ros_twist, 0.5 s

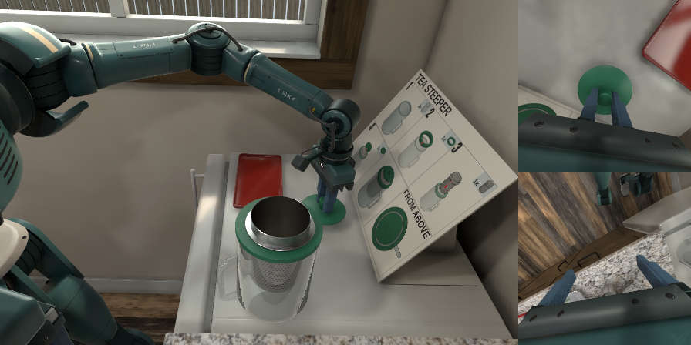R 371 -190 250, 0 0 -100, 0 100 0, 110. L 553 399 47, 0 -2 -100, -55 83 -2, 23. Base. Camera 570 -236 592, -21 77 -61, 96 29 4

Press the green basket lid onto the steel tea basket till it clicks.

right_twist: {linear: {x: 0.000, y: 0.000, z: 0.000}, angular: {x: 0.00, y: 0.00, z: 0.00}}
right_gripper: {position: 0.110}
left_twist: {linear: {x: -0.027, y: -0.107, z: 0.200}, angular: {x: 0.00, y: 0.00, z: 0.00}}
left_gripper: {position: 0.000}
cmd_vel: {linear: {x: 0.000, y: 0.000}, angular: {z: 0.000}}
